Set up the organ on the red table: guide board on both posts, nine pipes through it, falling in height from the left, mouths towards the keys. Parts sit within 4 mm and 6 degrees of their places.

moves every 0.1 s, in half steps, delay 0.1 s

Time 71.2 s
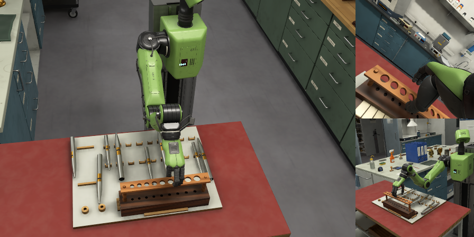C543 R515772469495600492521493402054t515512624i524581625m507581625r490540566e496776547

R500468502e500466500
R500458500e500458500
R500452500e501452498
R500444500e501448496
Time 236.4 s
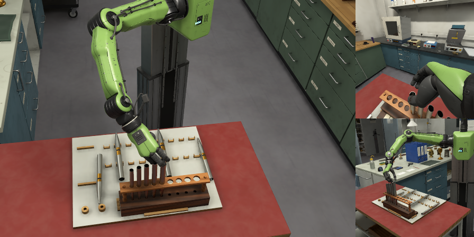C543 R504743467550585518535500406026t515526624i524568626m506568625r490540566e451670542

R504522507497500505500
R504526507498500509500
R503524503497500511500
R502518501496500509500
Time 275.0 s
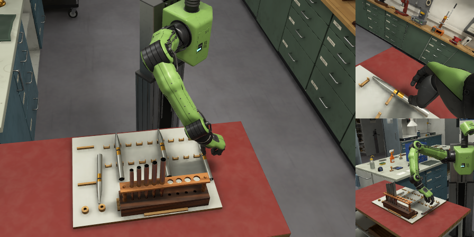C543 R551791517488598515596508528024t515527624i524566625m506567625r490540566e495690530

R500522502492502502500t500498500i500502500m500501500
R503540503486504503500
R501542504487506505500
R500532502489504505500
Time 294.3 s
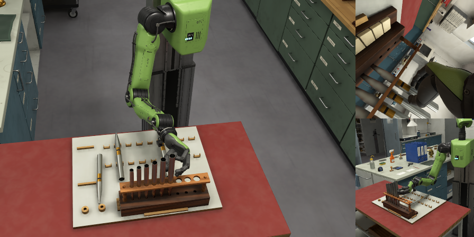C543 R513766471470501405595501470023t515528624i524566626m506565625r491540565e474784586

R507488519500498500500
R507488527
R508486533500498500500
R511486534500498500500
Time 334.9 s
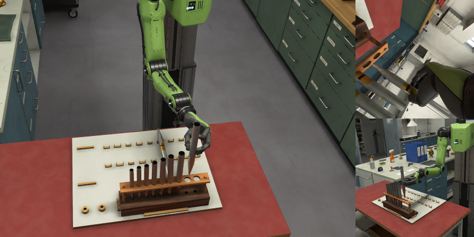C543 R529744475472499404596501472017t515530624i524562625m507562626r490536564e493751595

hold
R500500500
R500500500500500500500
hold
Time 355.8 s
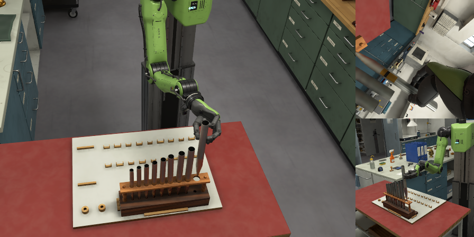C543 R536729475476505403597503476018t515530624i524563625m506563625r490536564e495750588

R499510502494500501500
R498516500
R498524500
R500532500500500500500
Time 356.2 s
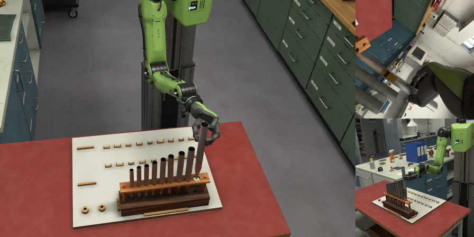C543 R536732475476502403597503476018t515530624i524563625m506563625r490536564e494750590

R500538500
R502540501
R502538501
R500540502
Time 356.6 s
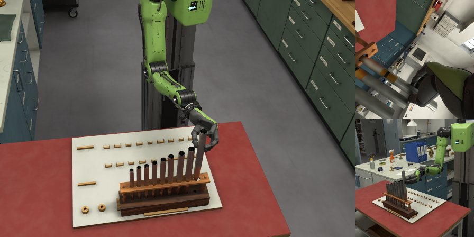C543 R536739475476502403597502476018t513530624i524563625m506563625r490536564e494751592

R500548500t504519494r500498502
R500552500504500501500t509517495i498489496m500489495
R500552498t514515497i499491497m500490496r500498502
R499524496t505515495i499492497m499492496r500499502
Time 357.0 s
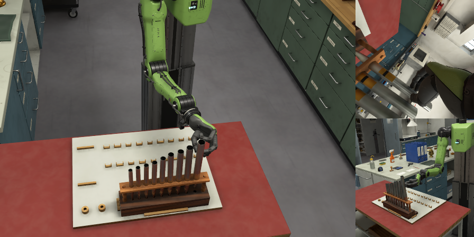C543 R536748476477502403597503477000t515541621i523555622m506555622r491534566e493751593

R500516500r500499501
R501514504t500505498m500498499
R500514502i499497499
R500516500
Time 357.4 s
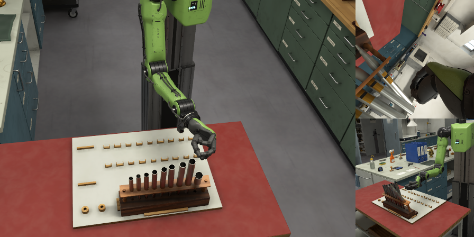C543 R536751476477502403597503477000t516545620i523554622m505552620r491533567e493752594

R500516498
R502512500
R502506501
R500502502
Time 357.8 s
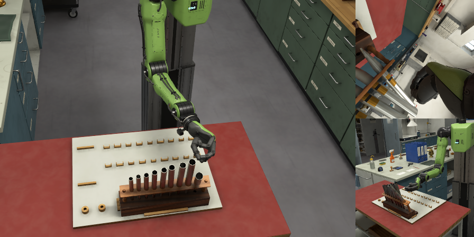C543 R536754475477502403597503477000t516545620i522554622m506552620r491533567e493752594

R500502500
hold
hold
hold
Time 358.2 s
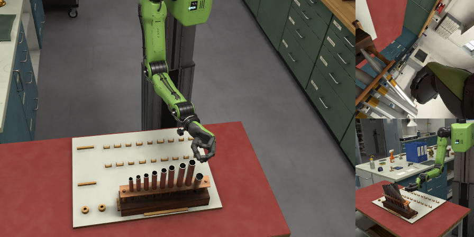C543 R536755475477502403597503477000t516545620i522554622m506552620r491533567e493752594

hold
R473500501506502500500t499480504i501515503m501517505r500506500
R444498500515504502500t499478504i501517503m501518505
R420496502522508505500m500515504r500505501
R409496507524510506500m500506501r499503499
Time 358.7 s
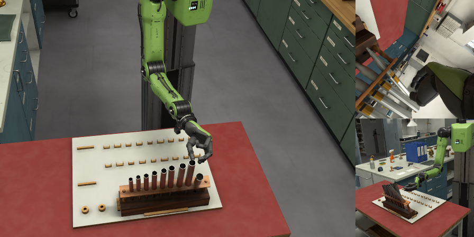C543 R533755475476505403597504476010t515536622i523562624m506561623r491536567e489752594

R404494512526514506500
R406492518526516506500r500501499
R407488522524518506500
R408488526525520508500
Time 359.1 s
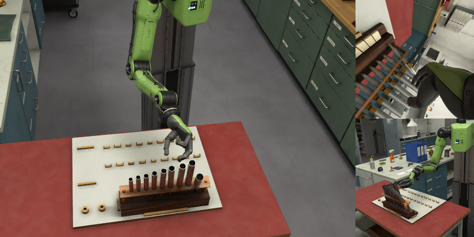C543 R511754479466524409594514468033t515523624i523571625m506571626r490540566e473750593

R412488527523522509500
R419486529520522507500
R429488529518522506500
R442488523514518507500
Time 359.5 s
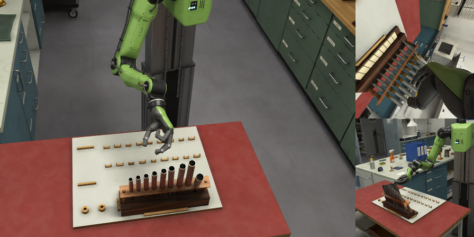C543 R492753486452536420587524458034t515522624i523571625m507571626r490540566e458746592

R455490518510514506500
R467492515507512504500
R482496509
hold
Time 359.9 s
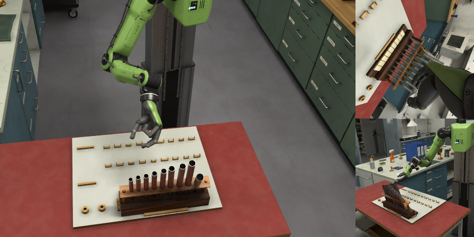C543 R482751491442540429581531451034t515522624i523571625m507571626r490540566e450742591

hold
hold
B500500502
B500500509
B500500519
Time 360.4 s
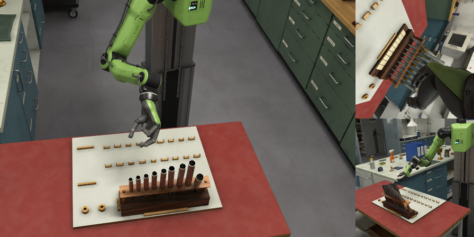C543 R481751491441540430581532450034t515522624i523571625m507571626r490540566e449741591

B500500530
R504500499 B500500540
B500500548
R504500499 B500500556
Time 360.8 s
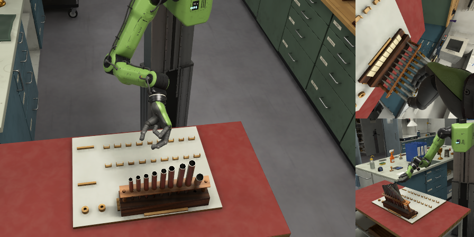C543 R494751488447540425585532457034t515522624i523571625m507571626r490540566e454741586

B500500563
B500500569
B500500574
R502498501 B500500579
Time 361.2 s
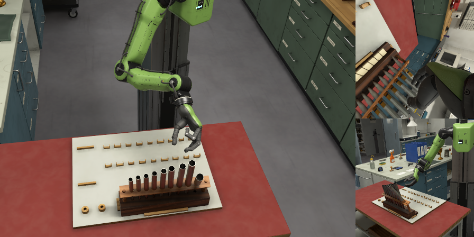C543 R524751486461540417591532473034t515522624i523571625m507571626r490540566e468742575

B500500581
R502500501 B500500583
B500500583
B500500582
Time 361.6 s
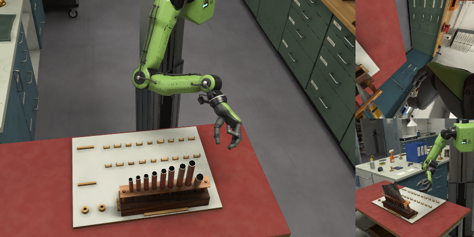C543 R558751491479540411594532492034t515522624i523571625m507571626r490540566e487742565

B500500579
B500500576
B500500572
B500500565
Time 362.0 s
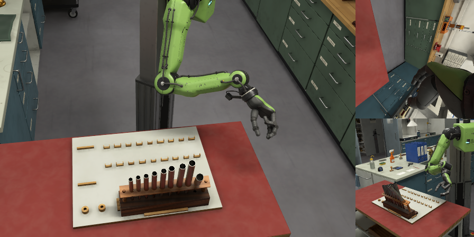C543 R599751507503540409593532517034t515522624i523571625m507571626r490540566e509742560

B500500558
R498500500 B500500550
B500500542
B500500533
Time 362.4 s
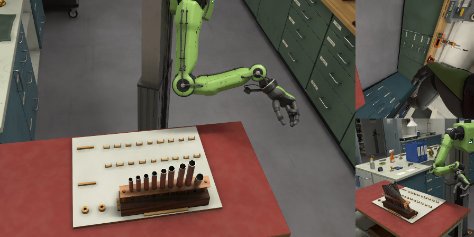C543 R624751523519540411589532534034t515522624i523571625m507571626r490540566e525742560

R498500500 B500500523
R498500499 B500500512
hold
R498500499
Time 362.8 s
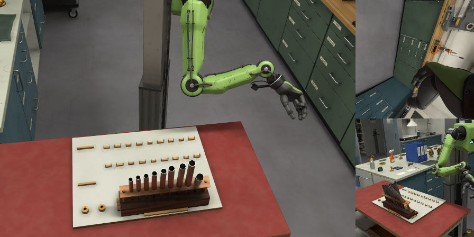C543 R633751531526540412586532540034t515522624i523571625m507571626r490540566e531741560

hold
hold
hold
R500504500
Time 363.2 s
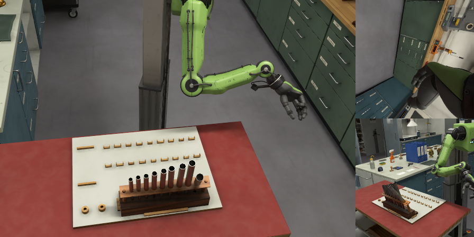C543 R632751531526540412586532540034t515522624i523571625m507571626r490540566e531741560

R500516500e500516500
R500532500e500534500
R500546502e500544502
R500552502e499546502
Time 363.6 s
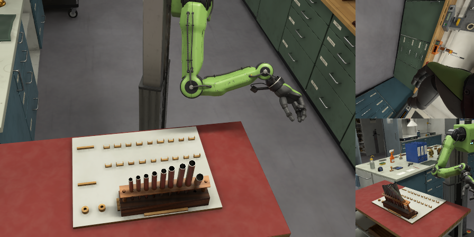C543 R632753531526540412586532540034t515522624i523571625m507571626r490540566e531745560

R500554502e497546503
R500550502e498546500
R500540502e502544500
R500524500e503536497
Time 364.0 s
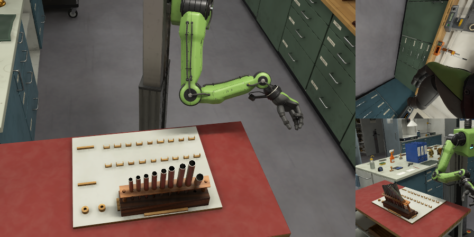C543 R632766531526541412586532540034t515522624i523571625m507571626r490540566e530755560

R500508500
hold
hold
hold
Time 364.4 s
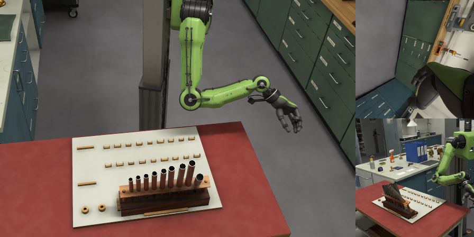C543 R632769531526540412586532540034t515522624i523571625m507571626r490540566e531759560

hold
R491504480501508504500
R480508456502518508500
R471510437503526512500
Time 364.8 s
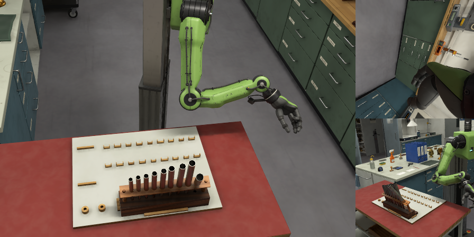C543 R632769531525540412586532539034t515522624i523571625m507571626r490540566e531759559

R465512428503530514500
R460510426503534514500
R458508426501534512500
R454504427501534512500
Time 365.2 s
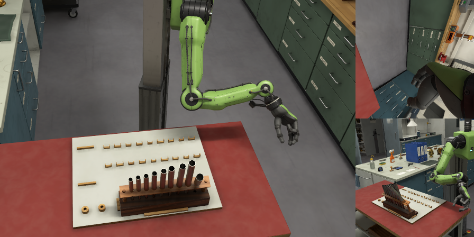C543 R625771517504543410589539523034t515522624i523571625m507571626r490540566e532754552

R453502429501536510500
R452502432501536510500
R450500432500536508500
R446500435500536508500
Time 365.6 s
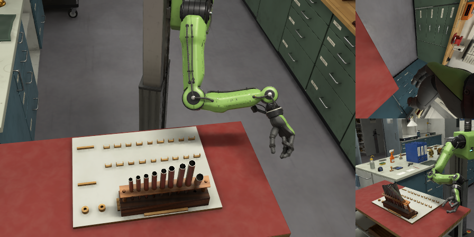C543 R612773500474544414588547497034t515522624i523571625m507571626r490540566e533748547

R445498438498536509500
R442496443498536509500
R440496445498536507500
R439496446498536507500
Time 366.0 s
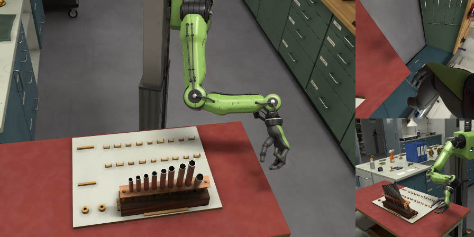C543 R600772487450541424582552474034t515522624i523571625m507571626r490540566e534743542

R437496448498536507500
R434494451496536507500
R432492453496534507500
R433490455496536507500
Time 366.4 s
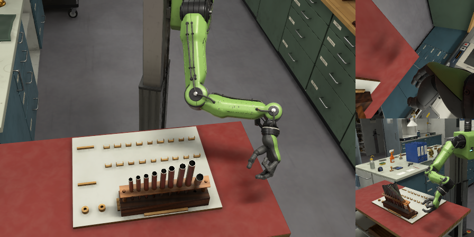C543 R585772477430537439569555453034t515522624i523571625m507571626r490540566e534739538

R434490459495536505500
R432488462495536505500
R431486464493534506500
R430486468493534504500
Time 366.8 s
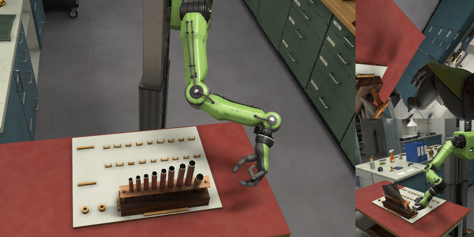C543 R572770470416532456554556437034t515522624i523571625m507571626r490540566e535734535

R431488472493532504500
R437490479493528506500
R444494483496522507500
R456498491496514507500
